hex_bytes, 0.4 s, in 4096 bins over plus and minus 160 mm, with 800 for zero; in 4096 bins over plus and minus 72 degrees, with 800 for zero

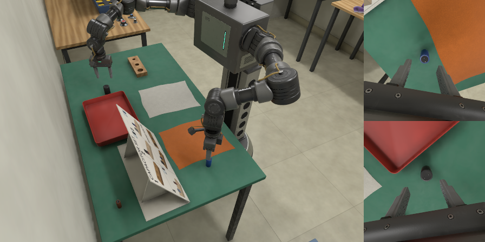R -433 901 1246, 1 100 0, -100 1 -2, 63. L 126 931 728, 0 100 0, 27 0 96, 53. Base. Camera 1032, 0 71 70, 100 0 0

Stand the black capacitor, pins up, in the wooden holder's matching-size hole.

7F784C90A8077FD8846C4800800800800800800840800800800
